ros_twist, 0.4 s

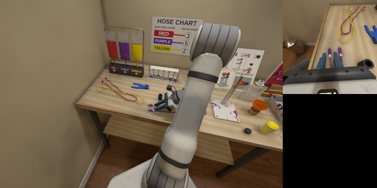R 417 -173 46, 37 66 -65, 88 -48 1, 24. Base. Camera -2 117 649, 65 -29 -70, -41 -91 0

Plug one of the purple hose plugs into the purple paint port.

twist: {linear: {x: 0.021, y: 0.043, z: -0.048}, angular: {x: 0.01, y: 0.02, z: -0.02}}
gripper: {position: 0.024}
cmd_vel: {linear: {x: 0.000, y: 0.000}, angular: {z: 0.000}}
